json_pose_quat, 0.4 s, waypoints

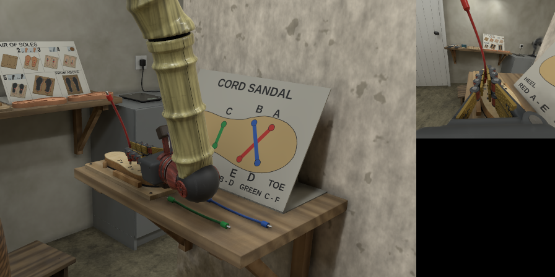R 566 124 88, 16 99 -6, 98 -15 16, 5. Camera -31 -711 407, 69 67 -26, 71 -71 4
{"arm": {"position": [0.566, 0.124, 0.088], "rotation": [0.401, -0.515, -0.514, -0.557], "gripper": 0.005}}

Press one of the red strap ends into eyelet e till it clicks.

{"arm": {"rotation": [0.401, -0.515, -0.513, -0.557], "gripper": 0.000}}
